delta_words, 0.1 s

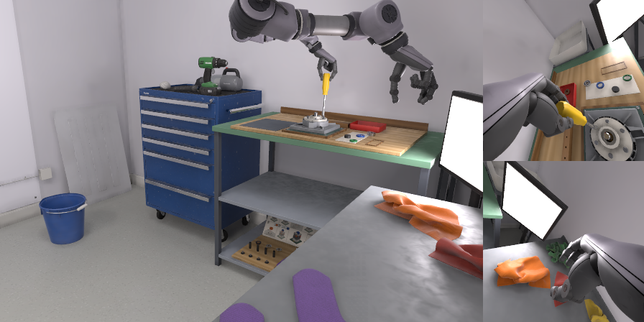R 443 123 1011, 0 100 0, 100 0 -2, 53, tips 15 13 124, 24 81 125, 5 81 126, -11 40 66, -27 38 59. L 404 135 1840, 0 100 5, -99 0 11, 19, tips 15 -28 124, 22 -63 126, 5 -59 125, -12 -43 56, -28 -40 51. Base. Camera 1243, 0 29 96, 100 -1 0

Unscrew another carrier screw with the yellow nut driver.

R right 0 tipaway 0 open 1t501499500i500500500m500500500r500500500l500500500 L left 1 up 2 cw 29 close 15t505462483i498527488m500512494r500500500l500500500
